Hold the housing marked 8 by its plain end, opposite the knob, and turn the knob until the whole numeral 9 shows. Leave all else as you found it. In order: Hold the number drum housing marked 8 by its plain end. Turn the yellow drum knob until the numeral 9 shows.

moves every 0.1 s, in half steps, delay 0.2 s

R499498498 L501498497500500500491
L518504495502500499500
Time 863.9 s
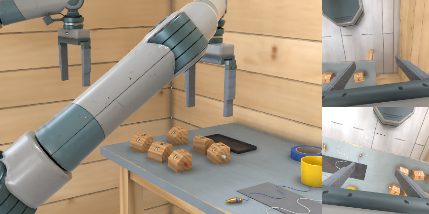C512 R530577586500600500438500578128e506525506 L430576682500600500438500578128e351529659

L547512490504500495484
L584524484506500491500
L613532481509500489491
L632538481511500488500e591500491
L638542479512500485490e596502488
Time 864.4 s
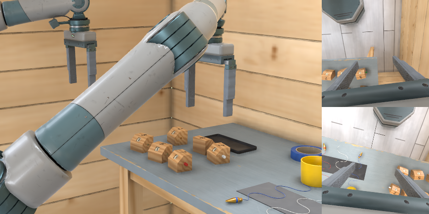C512 R530577587500600500438500578128e506525506 L444580680504600503438500578101e358529659

R499498496 L641542479512500485500e598504484
L642542478513500484491e600510483
L642542478513500484500e603516481
L642542478513500484500e605520480
L642542478512502482500e607524476
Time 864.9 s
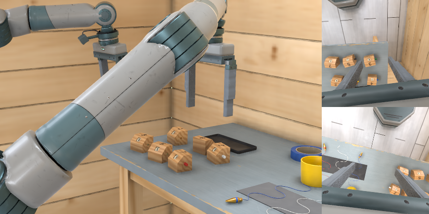C512 R531577586500600500438500578128e506525506 L470588677512599511438499578082e377529656

L644540480512502482500e609528472
L642542481512500482500e610534469
L642542481512500485500e612540462
L642544481513500484500e613544460
L640546482513500484500e612550455
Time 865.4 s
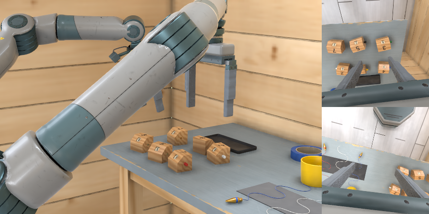C512 R531577586500600500438500578128e506525506 L502598673523596519438500578082e399534650

L634548484513500484500e607556454
L625548488512500485500e600560451
L602548494510500486500
L573546501508500487500
L543536507
